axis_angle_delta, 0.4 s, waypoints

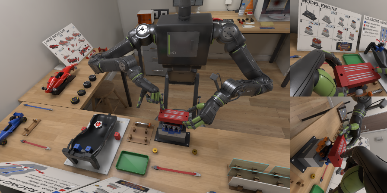R 444 -117 200, 55 2 -84, 1 100 4, 71, tips 15 -12 123, 16 105 124, 6 43 75, -10 40 66, -22 39 60. L 465 49 173, -4 -80 -60, -100 5 0, 50, tips 14 -14 124, 24 -79 125, 6 -79 125, -10 -42 56, -22 -41 51. Base. Camera 950 29 751, -70 -23 -68, -22 97 -10

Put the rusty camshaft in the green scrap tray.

right position: 0.0 0.8 -0.1; thumb: 0.0 0.0 0.0; index: 0.0 0.0 0.0; middle: 0.0 0.0 0.0; ring: 0.0 0.0 0.0; little: 0.0 0.0 0.0
left position: 0.5 9.7 0.3; rotation: -0.94 0.35 -0.04 0.3; gripper: 3.5; thumb: 0.4 -3.6 -1.0; index: -0.2 2.0 -0.4; middle: -0.1 1.9 -0.5; ring: 0.0 0.0 0.0; little: 0.0 0.0 0.0
base: 0.0 0.0 0.0
